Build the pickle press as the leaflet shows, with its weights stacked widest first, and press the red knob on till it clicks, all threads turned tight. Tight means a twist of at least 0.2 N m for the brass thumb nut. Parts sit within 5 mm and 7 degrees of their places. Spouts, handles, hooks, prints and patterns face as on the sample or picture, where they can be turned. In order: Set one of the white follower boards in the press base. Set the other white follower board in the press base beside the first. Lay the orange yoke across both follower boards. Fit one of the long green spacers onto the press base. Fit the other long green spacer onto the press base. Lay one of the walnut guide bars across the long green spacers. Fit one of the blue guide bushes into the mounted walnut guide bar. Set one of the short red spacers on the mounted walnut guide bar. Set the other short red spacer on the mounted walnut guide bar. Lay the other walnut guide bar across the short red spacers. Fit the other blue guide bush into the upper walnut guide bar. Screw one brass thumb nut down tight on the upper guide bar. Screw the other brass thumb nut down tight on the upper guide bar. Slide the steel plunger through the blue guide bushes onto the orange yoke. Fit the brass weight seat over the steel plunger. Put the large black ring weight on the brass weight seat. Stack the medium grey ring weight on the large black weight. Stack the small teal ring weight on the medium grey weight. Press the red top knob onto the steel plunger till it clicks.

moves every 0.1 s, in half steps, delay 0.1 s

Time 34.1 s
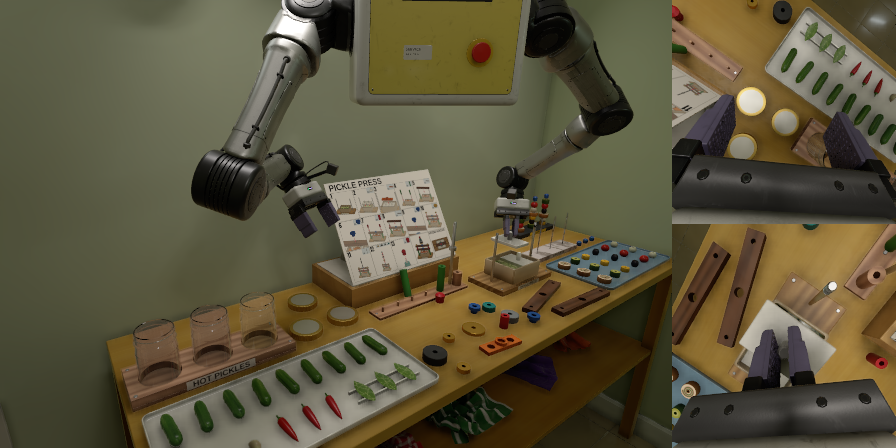C518 R634614558489586451402500521012e669516531 L491581491552579468450498414094e454539425

R500548500502494499500
R500522500
R500506500
hold
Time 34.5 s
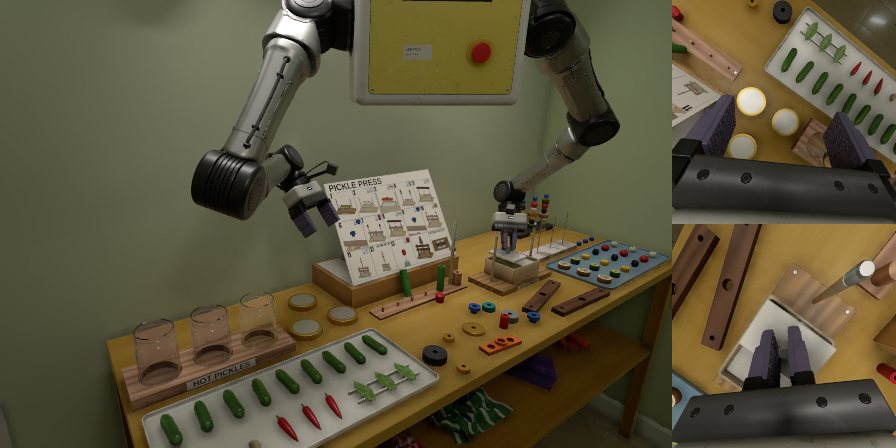C518 R634621558491587451402500518012e665520532 L491581491552579468450498414094e454539425

hold
R500508500
R502516501
R501518502
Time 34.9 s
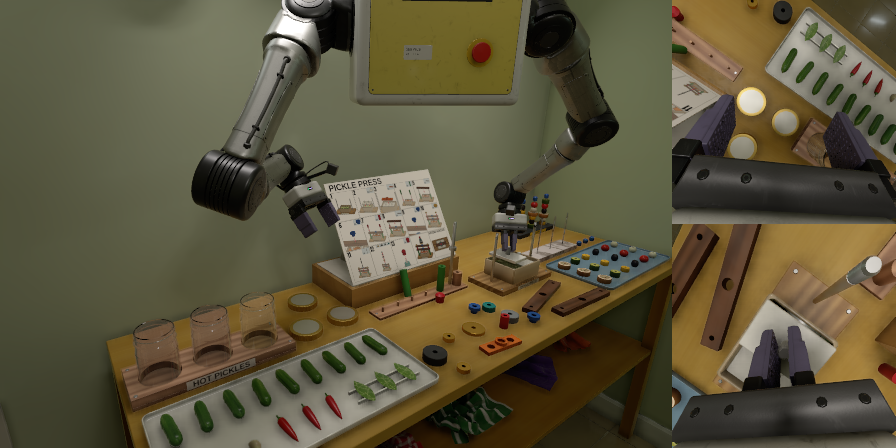C518 R634622558491587451402500518012e664522532 L491581491552579468450498414094e454539425

R500516500499502498500
R500516500
R500516500500500500500
R498516499
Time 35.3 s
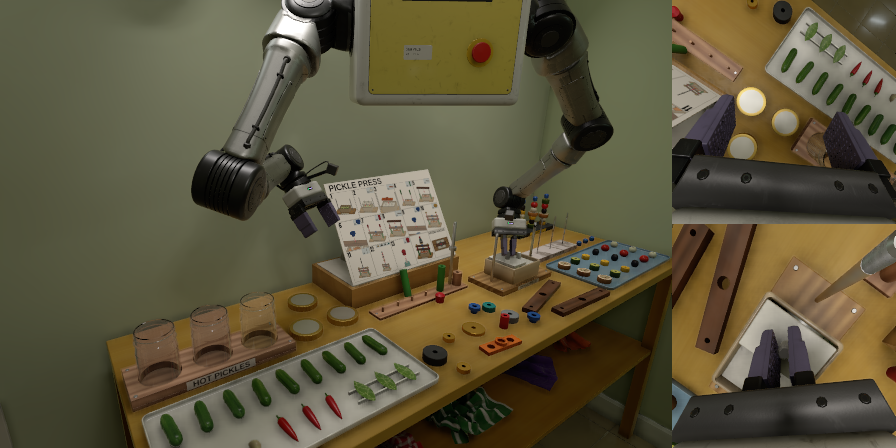C518 R634626558491586451402500519012e661524532 L491581491552579468450498414094e454539425

R499516498
R500516500
R501514502
hold
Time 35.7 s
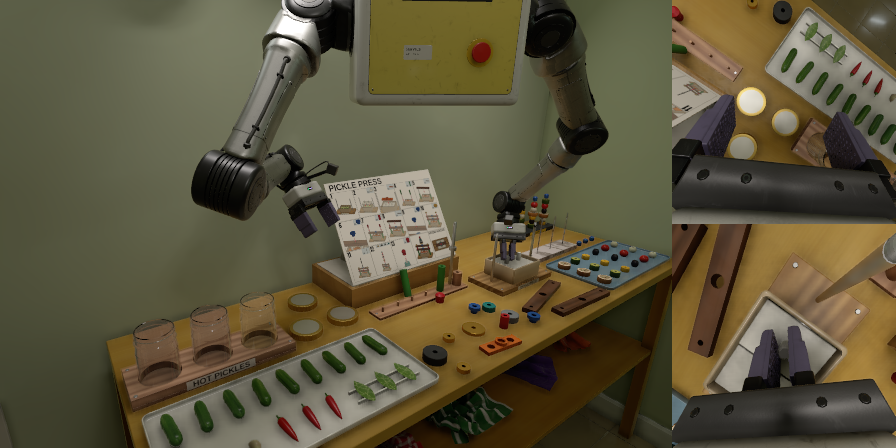C518 R634630558491586451402500519012e659527532 L491581491552579468450498414094e454539425

R500502500
hold
hold
R499500498500500500510
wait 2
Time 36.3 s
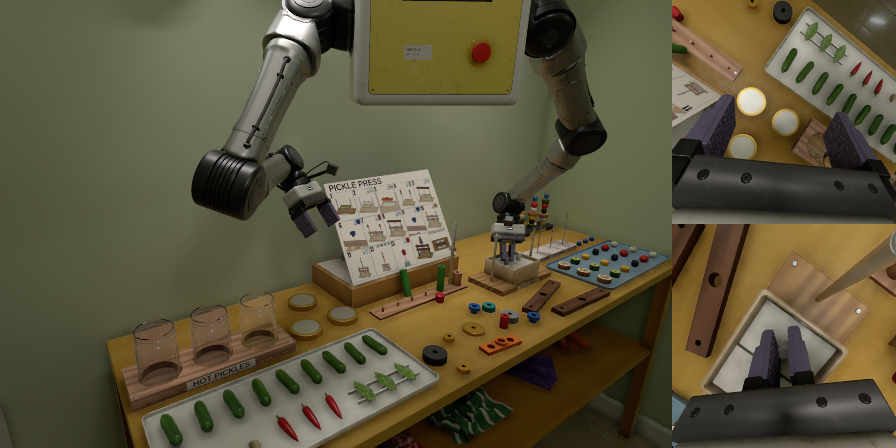C518 R634630558490587451402500519012e659527532 L491581491552579468450498414094e454539425

hold
hold
hold
R501492502
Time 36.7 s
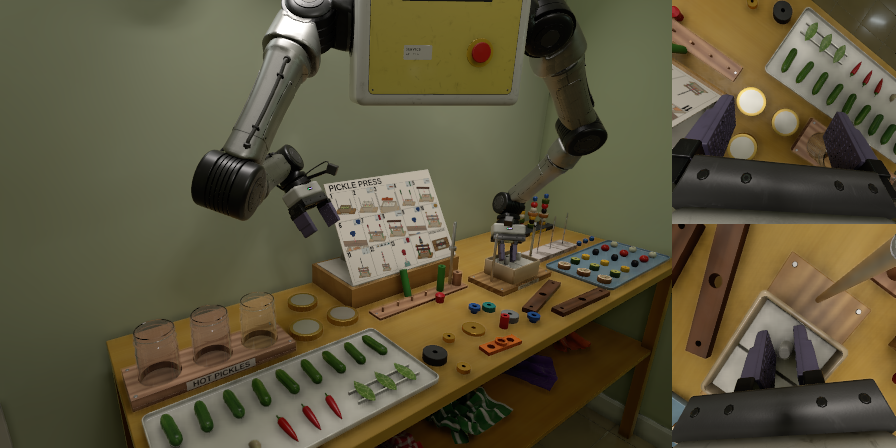C518 R634630558491587451402500519022e659527532 L491581491552579468450498414094e454539425

R501476502
R501460502500502500528e528468502
R500448500500504500500
R500432500502508499500
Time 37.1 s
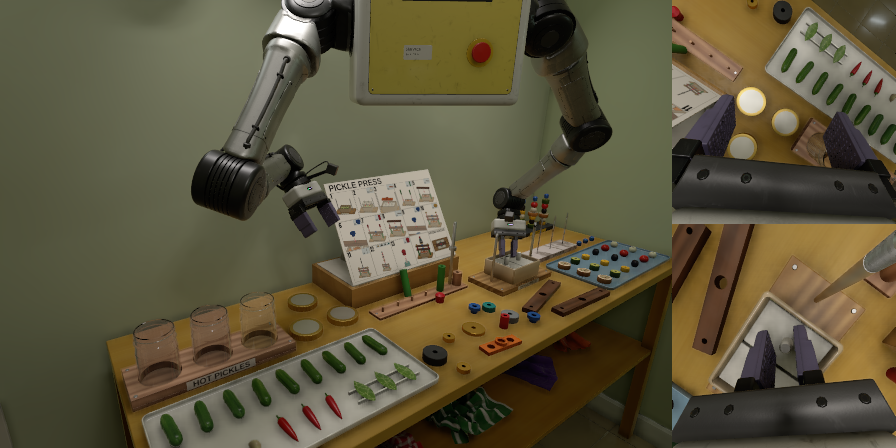C518 R634623558490587451402500520022e665521532 L491581491552579468450498414094e454539425

R499416498502512499500
R499402498502516499500
R496398495502520499500
R490404482504522499500
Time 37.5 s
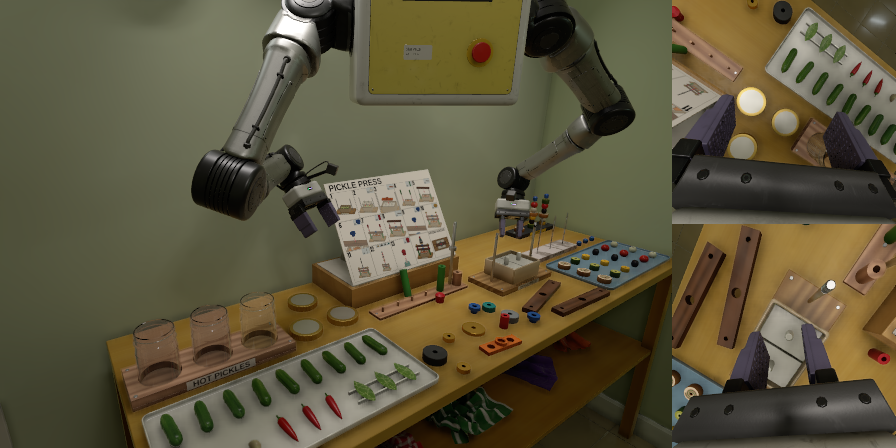C518 R634604558486588454404500529046e677508527 L491581491552579468450498414094e454539425

R483418463504526499500
R475444443504528499500
R468480422504528499500
R464514413502526499500e517490466
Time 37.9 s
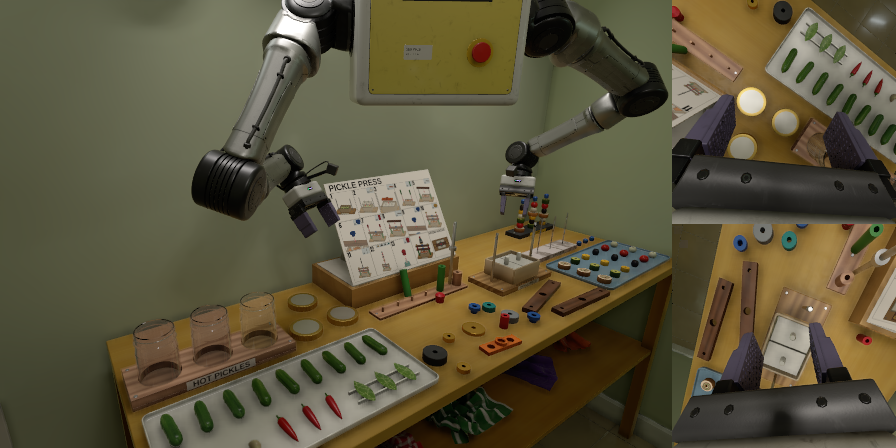C518 R629589548479590461412500547050e685499517 L491581491553579468450498414094e454539425

R464536413502522499500e507504475
R465546417504518499500e502516479
R467552416502518499500
R467554418502518499500
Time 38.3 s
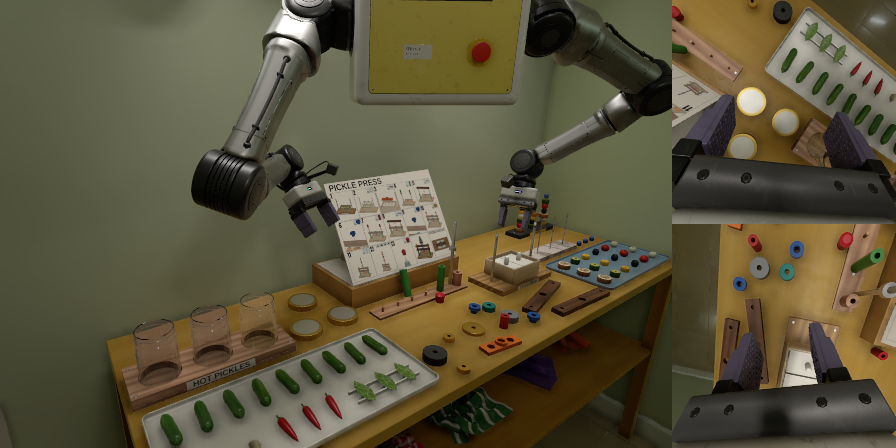C518 R622597529475591467421500561050e686502512 L491581491552579468450498414094e454540425

R467554418501518498500
R469554417501516498500
R467554418503516497500
R469554417503518497500
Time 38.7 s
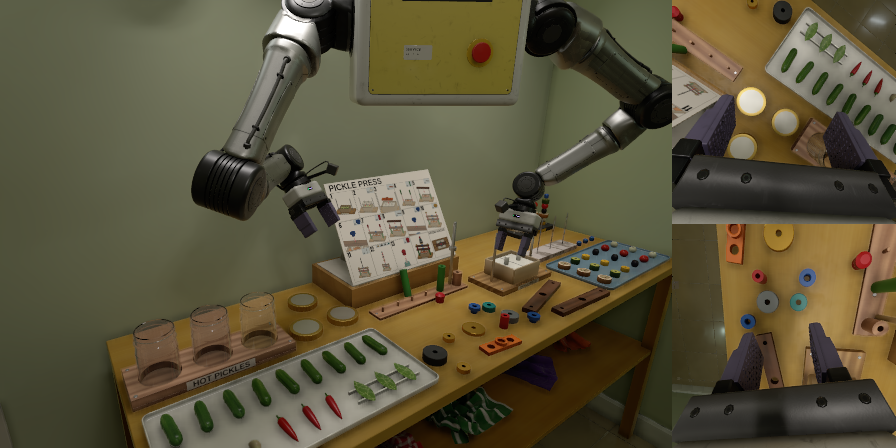C518 R614609511472592472430500571050e683511507 L491581491552579468450498414094e454539425

R469552417502518499500
R469552417502516499500
R468554420503514497500
R468554420501512498500
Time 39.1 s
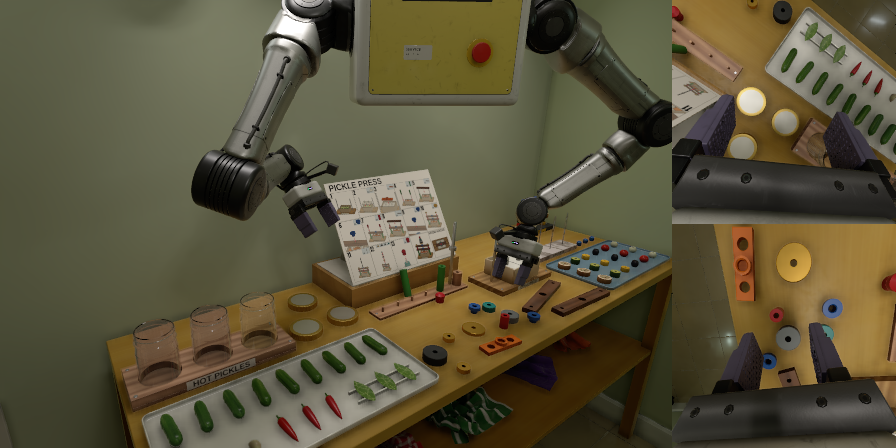C518 R607621492470593477439500579050e679522497 L491581491552579468450498414094e454539425

R470554419501512498500e468550449
R471550423501512498500
R473546431501514498500
R480538447501516498500
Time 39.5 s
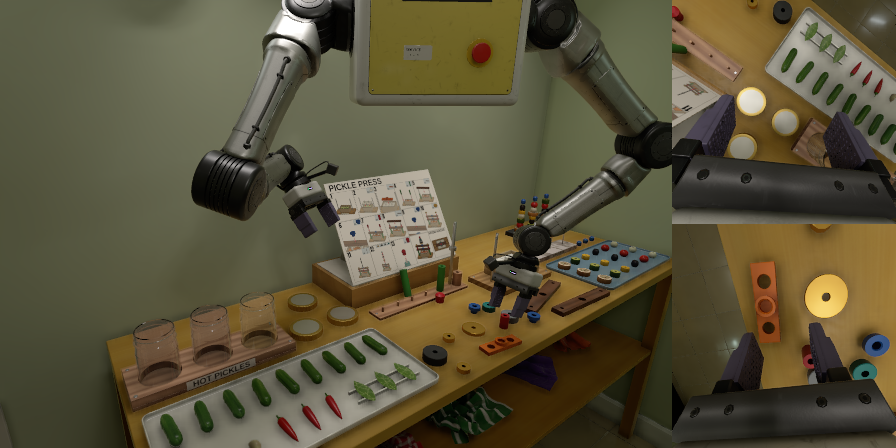C518 R600633475469593481447500585050e671533484 L491581491552579468450498414094e454540425

R490528472501514498500
R495518491501508498500
hold
hold
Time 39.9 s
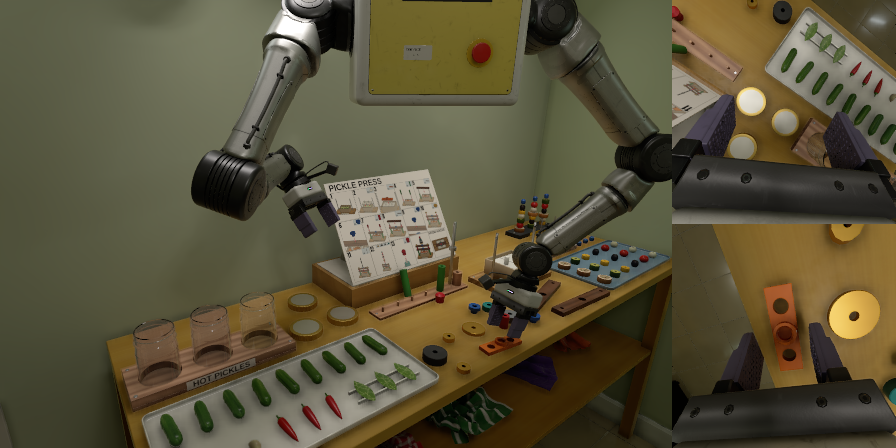C518 R598638469469594484454500589050e669535479 L491581491552579468450498414094e454540425

hold
hold
R497512497
R493524496
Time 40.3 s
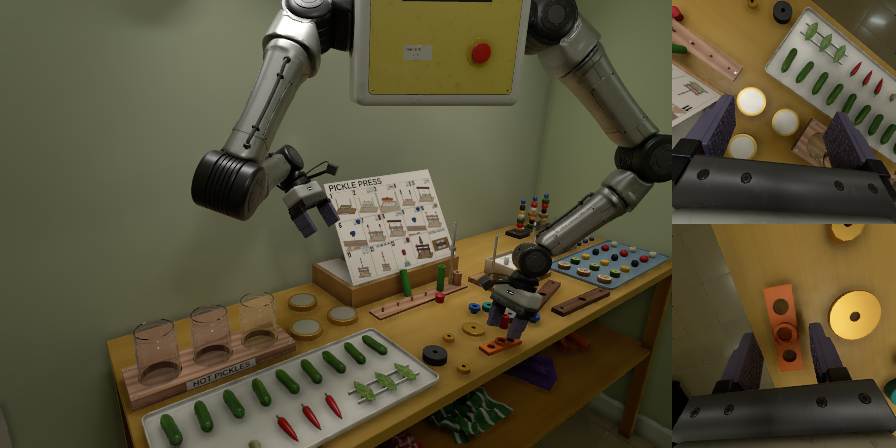C518 R598639469470594484454500589050e668536479 L491581491552579468450498414094e454540425

R488528495
R491528497
R493524496
R495518497
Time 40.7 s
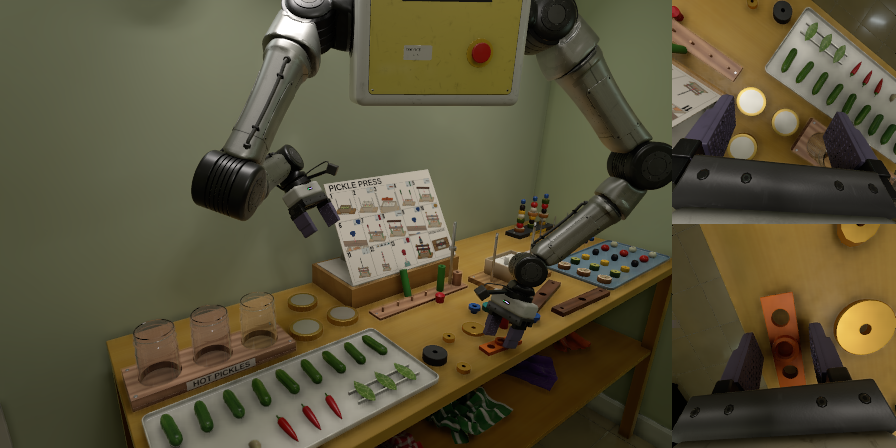C518 R596645468470594484454500589050e664540478 L491581491552579468450498414094e454540425

R498510499
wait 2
R500500500500500500460
R500500500500500500460
R500500500500500500460
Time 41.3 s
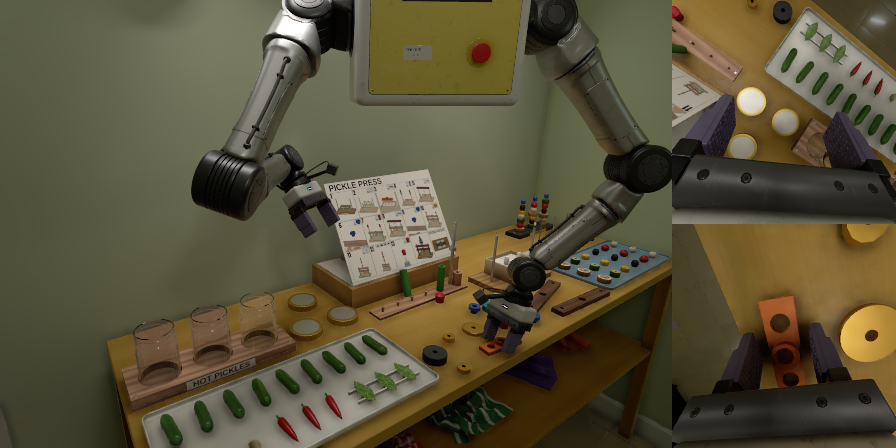C518 R596647468470594484454500589050e663541478 L491581491552579468450498414094e454540425

hold
R500500500500500500460
R500500500500500500461
hold
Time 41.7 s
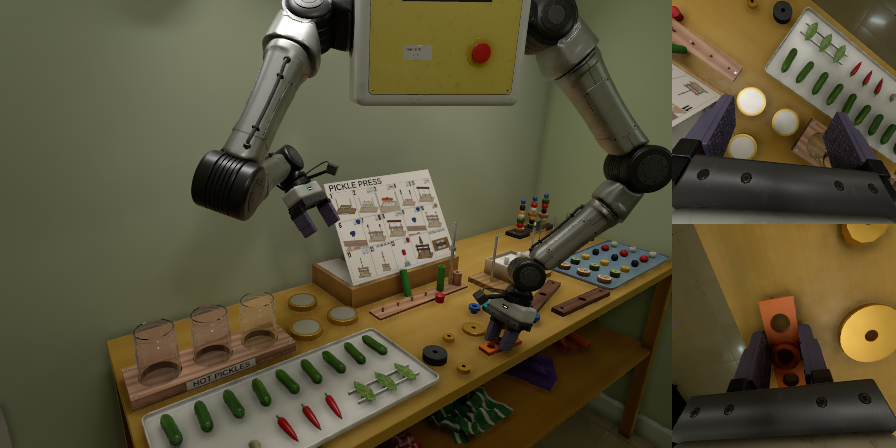C518 R596647468470594484454500589030e663541478 L491581491552579468450498414094e454540425

hold
R500496500
R500482500e510490505
R504466505e521482508
R512448519e534470515
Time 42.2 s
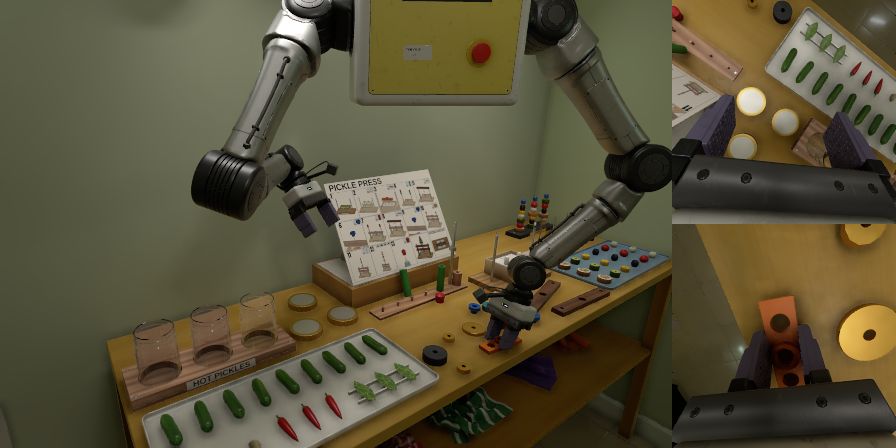C518 R596644468470594484454500589030e665539479 L491581491552579468450498414094e454539425

R523436535500498500500
R539438553500496500500
R553448566500496500500
R561462572500496500500
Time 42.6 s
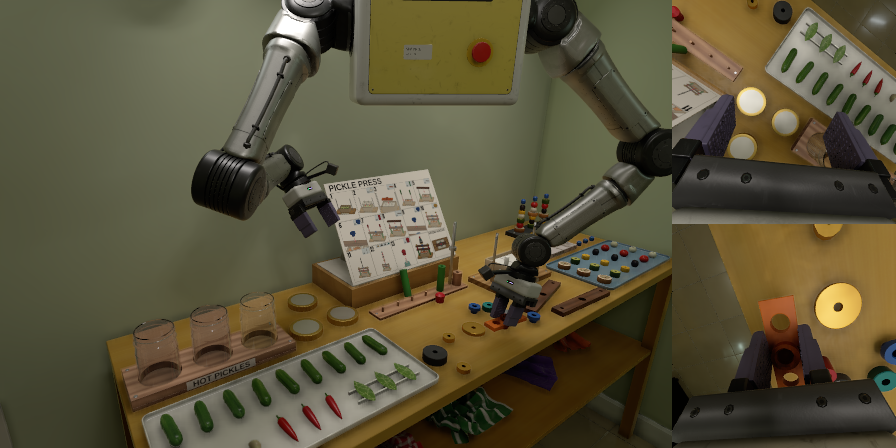C518 R602631477470594484453500588030e675528486 L491581491552579468450498413094e454539425

R566472574500496500500
R568482576
R571488577500498500500e524452553
R567492578500496500500
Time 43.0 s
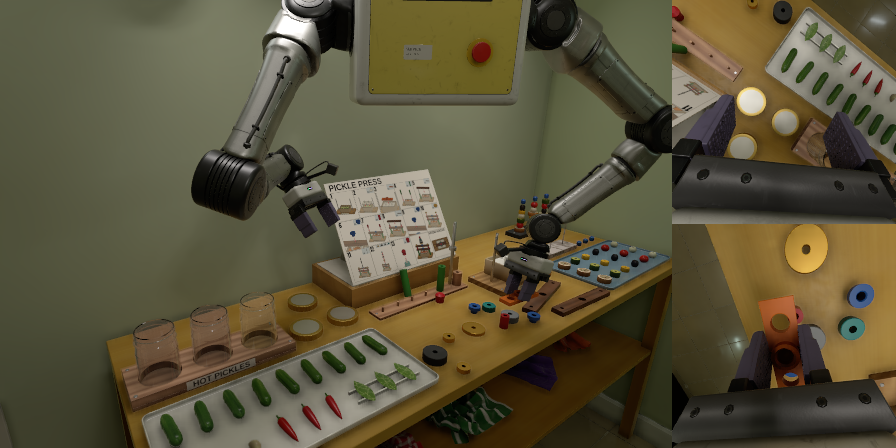C518 R617625494471594483451500587030e682517497 L491581491552579468450498414094e454539425

R560492584
R553492587500496500500
R546492593
R537490596500498500500
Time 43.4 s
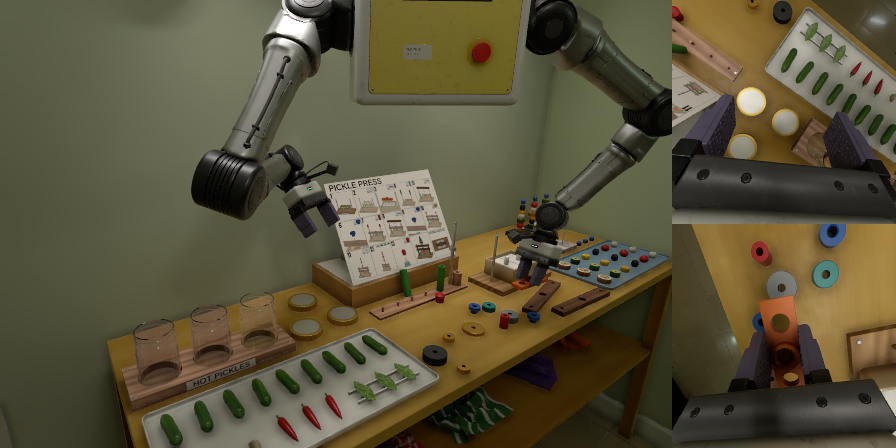C518 R630623512471594482448500586030e684510506 L491581491552579468450498414094e454539425

R529490598500496500500
R519492601
R512492603500498500500
R509492602500498500500e480508544
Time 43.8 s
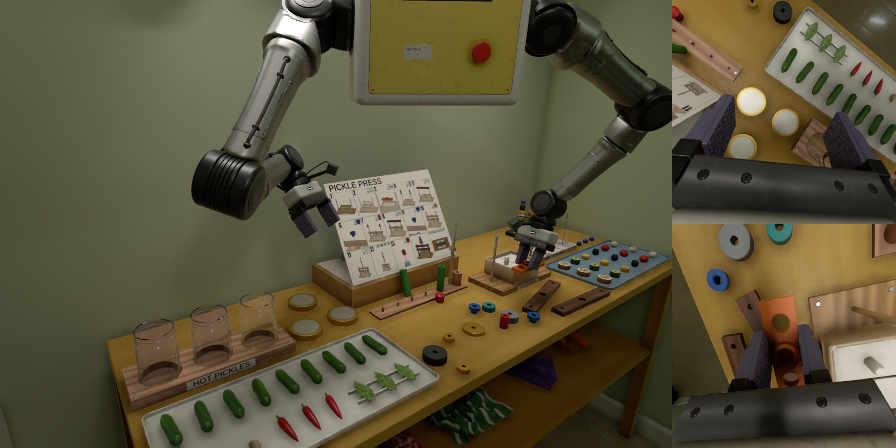C518 R636621534471594482447500585030e682510514 L491581491552579468450498414094e454539425

R507492602500498500500
R508494596500498500500
R506496584500496500500
R507502558
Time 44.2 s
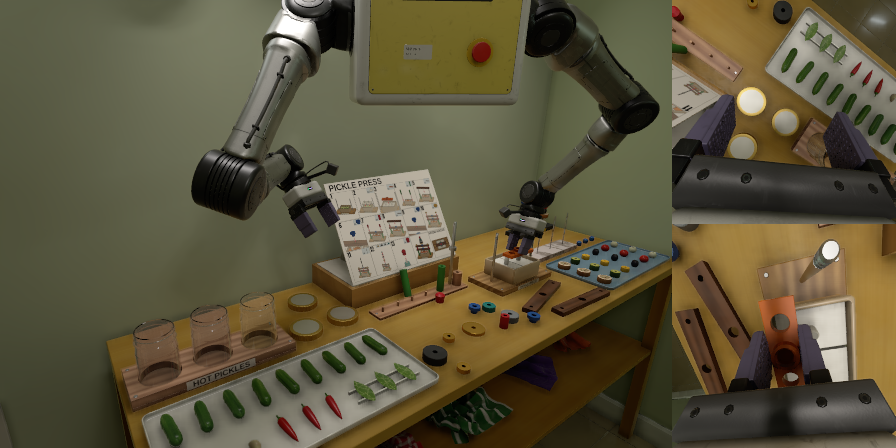C518 R637620556471594481445500583030e676513523 L491581491552579468450498414094e454539425

R504508534
R504508513
hold
hold
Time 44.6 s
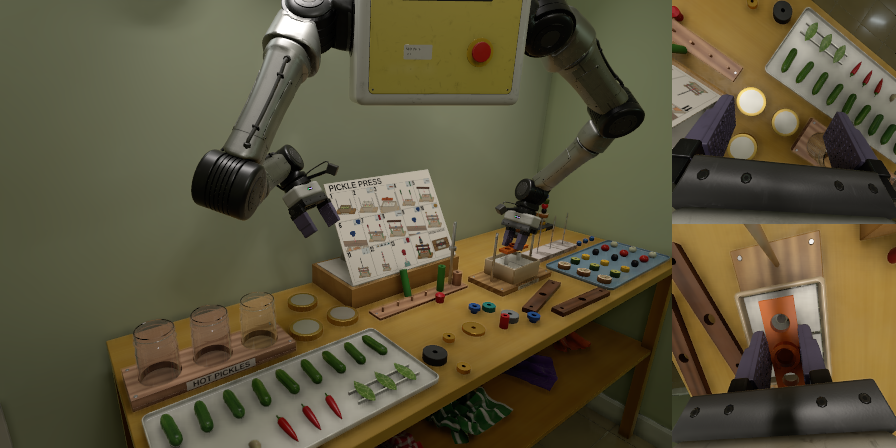C518 R638621563471594481444500583030e674514525 L491581491552579468450498414094e454539425

hold
R501508498
R501514498
R499516498
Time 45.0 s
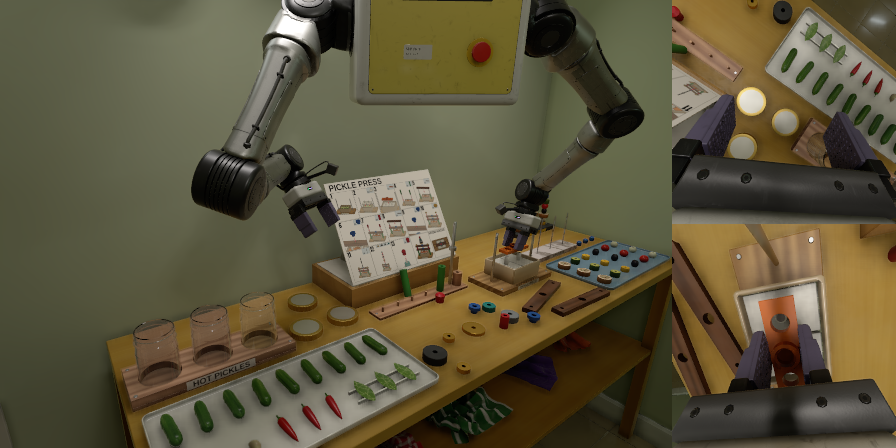C518 R639622563471594481444500583030e674515525 L491581491552579468450498414094e454539425

R500518500
R500520500
R500524500
R500526500
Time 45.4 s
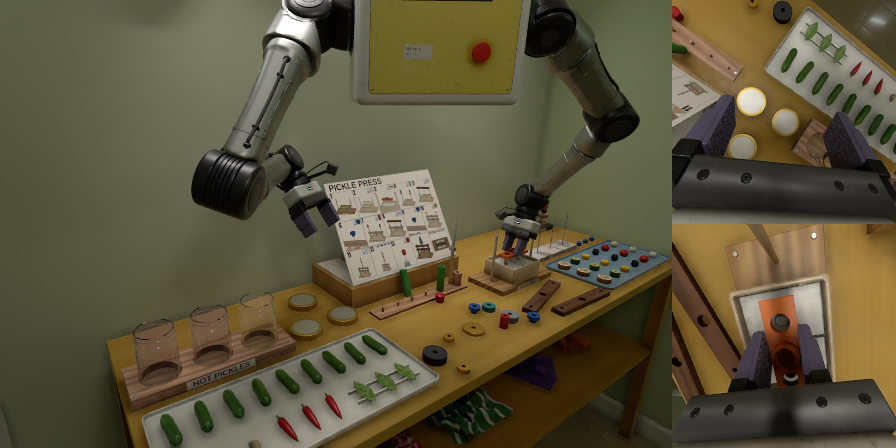C518 R639626562471594481444500583030e671519525 L491581491552579468450498414094e454539425

R500524500
R500518500
R500514500
hold
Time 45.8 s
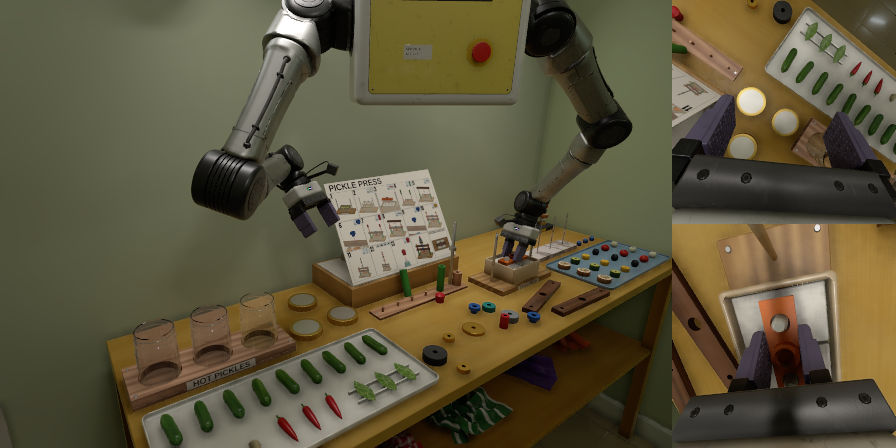C518 R638631562471594481444500583030e668522526 L491581491552579468450498414094e454539425

hold
R500502500500498500512
hold
R500502500
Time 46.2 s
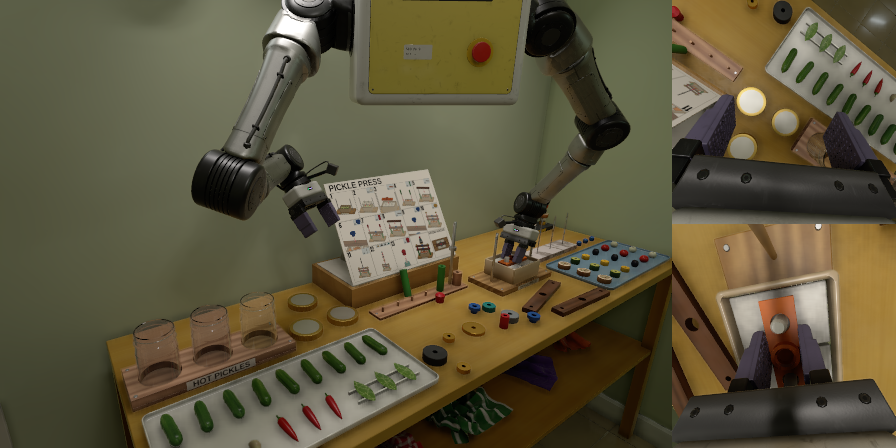C518 R638632562471594480444500583030e668522526 L491581491552579468450498414094e454539425

hold
hold
hold
R500498500
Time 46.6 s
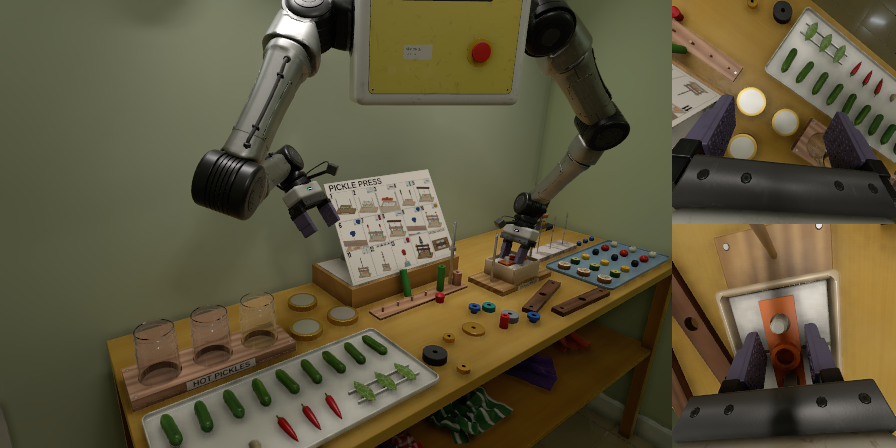C518 R639632562472594480443500583042e668522526 L491581491552579468450498414094e454539425

R500482500
R500464500500502500500e523468501
R498450499500504500500
R489442497500508500497
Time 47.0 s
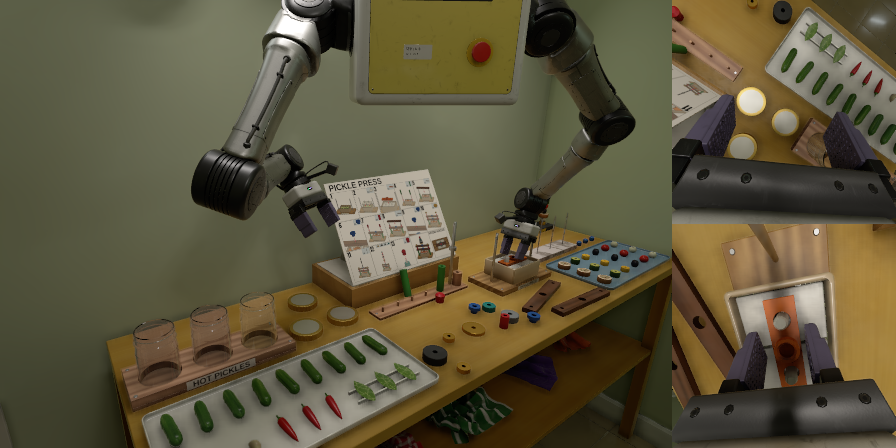C518 R638625562471594481445500583042e672517525 L491581491552579468450498414094e454539425

R472428491500518500500
R461414487498528501500
R454406486499534502500
R451406483499534502500
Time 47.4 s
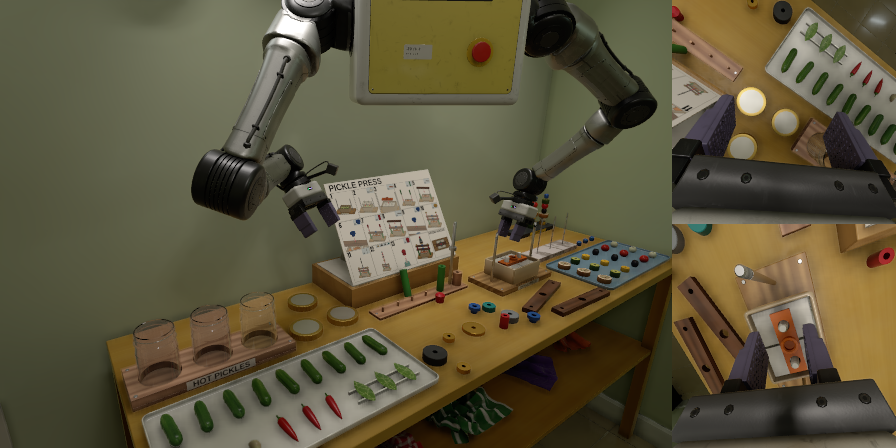C518 R631607560468594487461500592039e681505521 L491581491552579468450498414094e454539425

R446410479499536502500
R444418473501538502500
R442436467501538502500
R441456461499538502500
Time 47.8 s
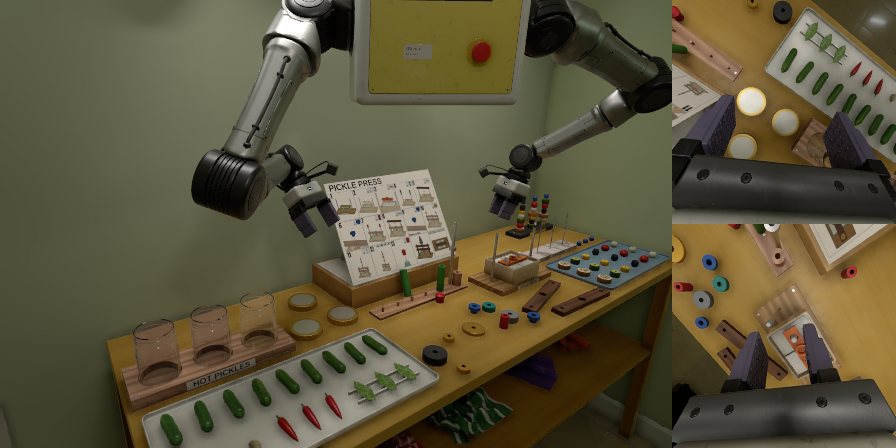C518 R619589554465594496488500599039e687497515 L491581491552579468450498414094e454539425

R439478456499538502500
R443494454499536502500e496516495
R456506463499528502500
R469512474501518502500
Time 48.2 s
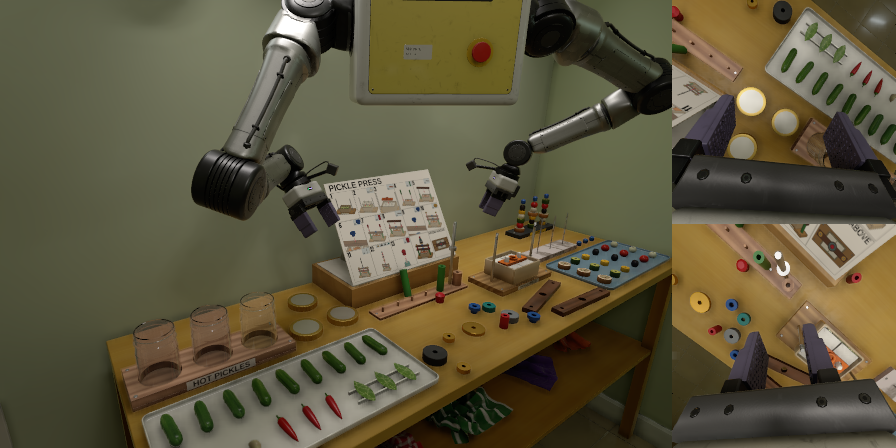C518 R608586546464593504512500599039e687499514 L491581491552579468450498414094e454539425

R477516478500514500500
R477516478500514500500e492540473
R475514478501512502500e490556447
R474518476500514500500e483568430
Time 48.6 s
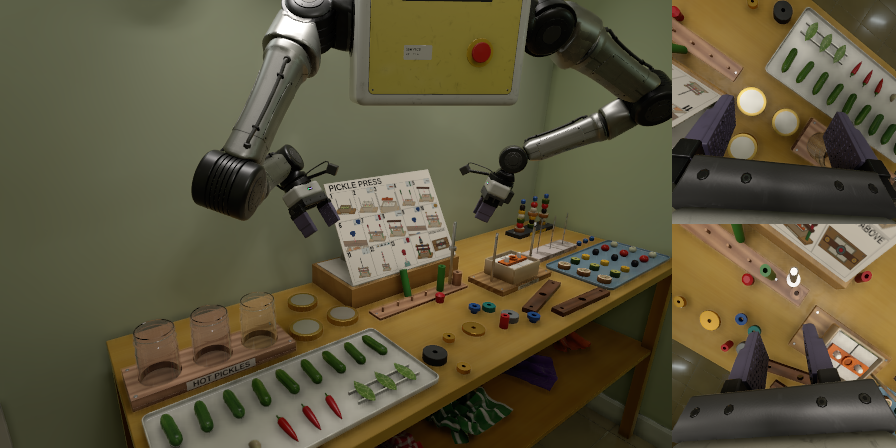C518 R601590540464593509524500597039e684509507 L491581491552579468450498414094e454539425

R471522479500516500500e473576423
R466526477500516500500e465578418
R466526477500518500500e460574420
R460528478502520499500e448574417
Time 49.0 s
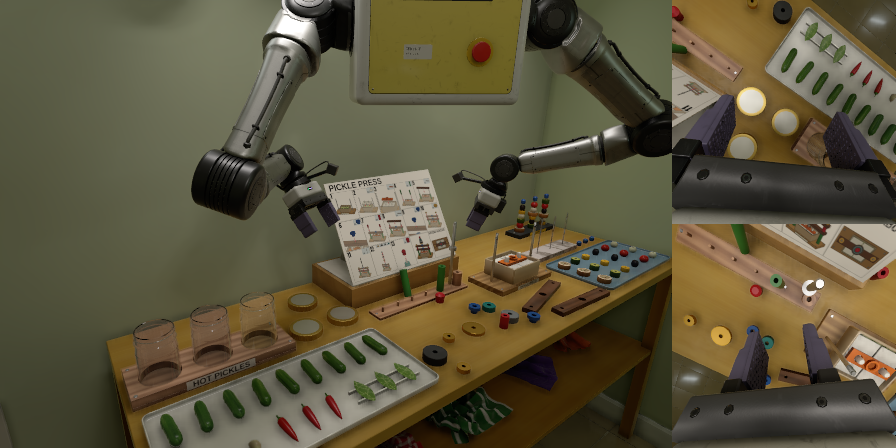C518 R594595535465593513536500593039e677525490 L491581491552579468450498414094e454539425

R441538476502526501500e413594396
R420550476501534502500e374606379
R408554486500538500500e347598387
R406552499502536499500e332580406
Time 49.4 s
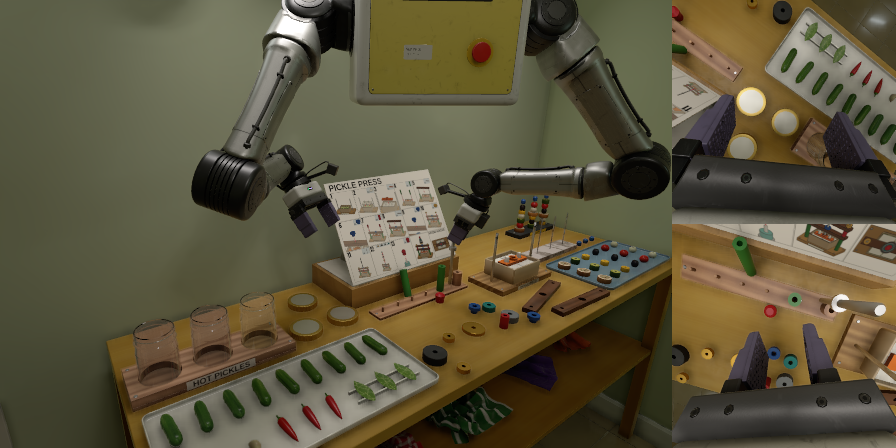C518 R579605531469593521557500582039e652546467 L491581491552579468450498414094e454539425

R402550508502530501500e325562423
R403550510502526501500e319544437
R410546512502526499500e317522446
R424538510502528499500e328502455
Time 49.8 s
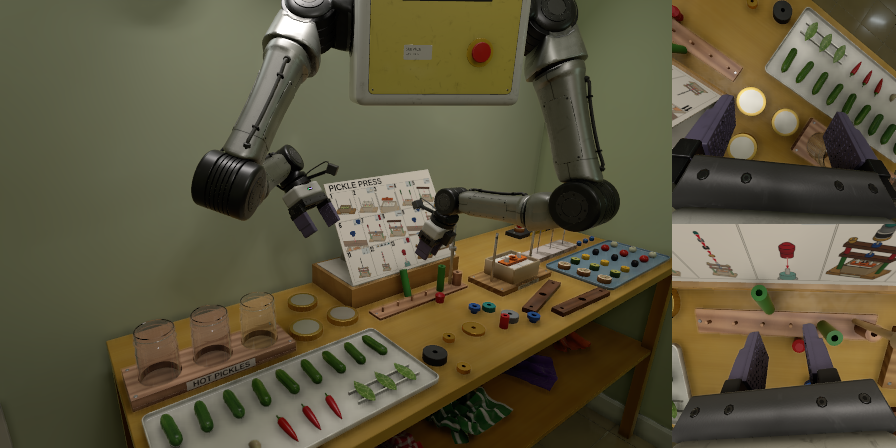C518 R559616533474592528574500568039e613556452 L491581491552579468450498414094e454539425

R445528506502524501500e365490467
R470520505502518501500e408488479
R490510503e453492491
Re487498498
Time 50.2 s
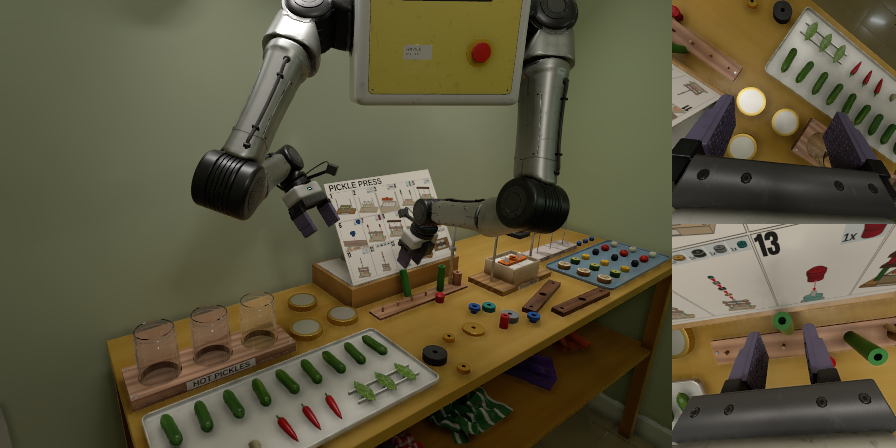C518 R551621533477592532582500557039e592554447 L491581491552579468450498414094e454539425

R500498500500500500500
hold
R497502503
R495516506502502501500e482498503
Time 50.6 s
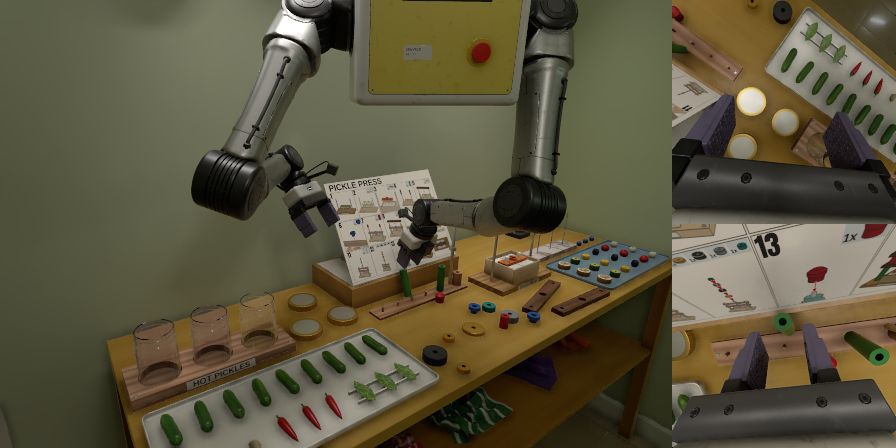C518 R551621533478592532582500557039e592554447 L491581491552579468450498414094e454539425

R492528509e468496505
R490534509502502501500
R491534513
R493530512
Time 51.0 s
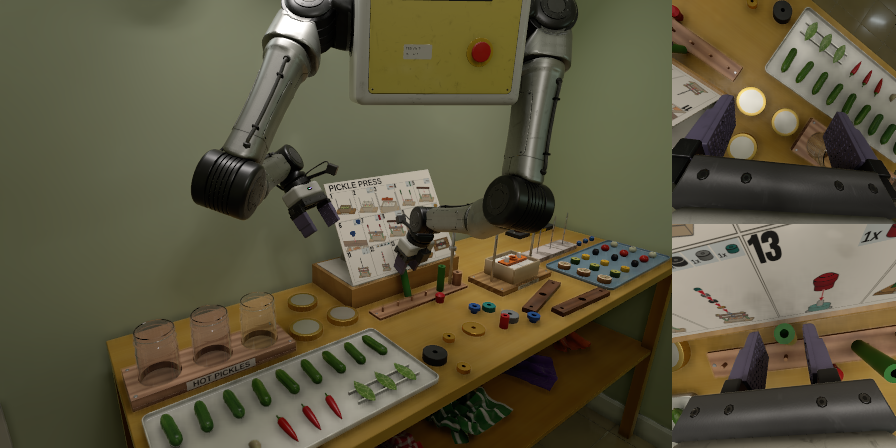C518 R549627535477591534583500556039e587554448 L491581491552579468450498414094e454539425

R494520508
R497510503
R500504500500500500461
hold
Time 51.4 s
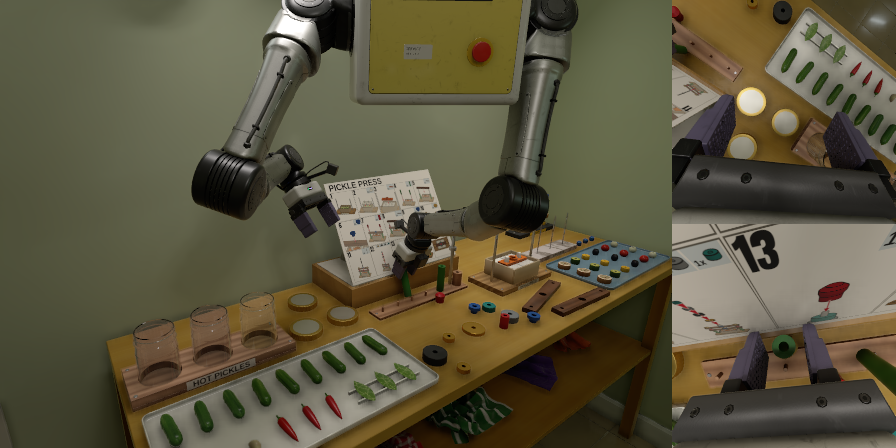C518 R548631536477591534583500556039e586555452 L491581491552579468450498414094e454539425

hold
hold
hold
hold
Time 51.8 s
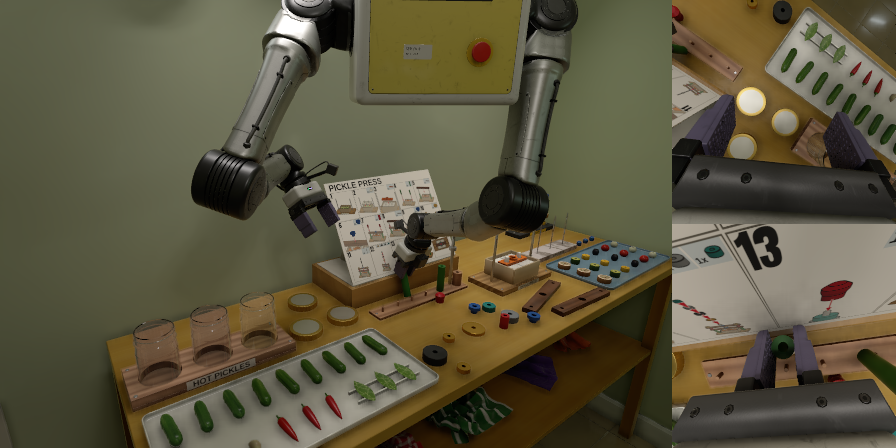C518 R548631536477591534583500556021e586555452 L491581491552579468450498414094e454539425

hold
R501490502
R503472503
R512450505501498502500
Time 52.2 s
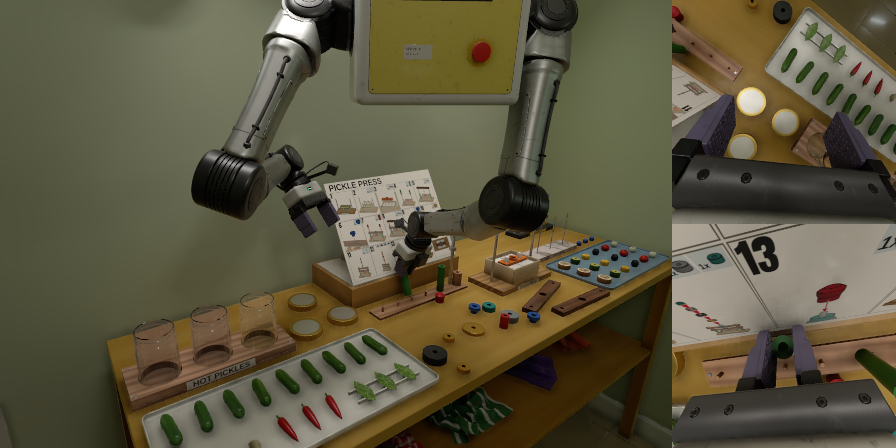C518 R548628537477591534583500556020e586554451 L491581491552579468450498414094e454539425

R526428509503494503500
R539414511505490503500e519492473
R543408512505490503500
R548408513506490505500
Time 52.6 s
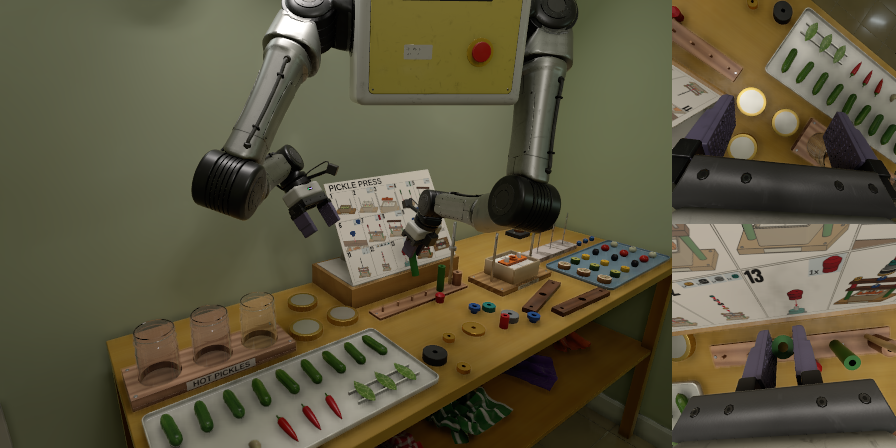C518 R556610539473590535580500561020e590553446 L491581491552579468450498414094e454539425

R555408515506490505500e555504494
R563414515506488505500e565506502
R572422512506488505500e575504505
R582434509506488507500e585500506
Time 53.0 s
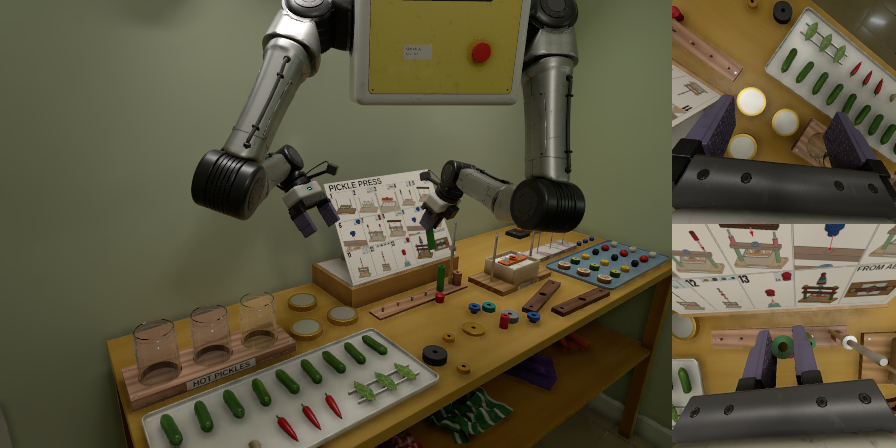C518 R569591542467587537574500567020e604554445 L491581491552579468450498414094e454539425

R590446507506488507500e593494506
R597460505506488505500e601486501
R603474503506488505500e604478498
R605486502506490507500e601470495
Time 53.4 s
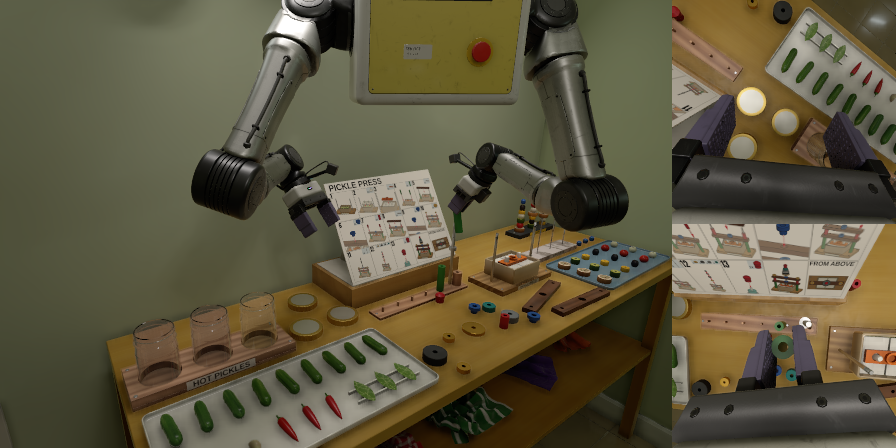C518 R590582543460584537568500574020e625551446 L491581491552579468450498413094e454539425

R605496502506490505500
R606500506506490505500
R606500512504490505500
R604498521504490505500
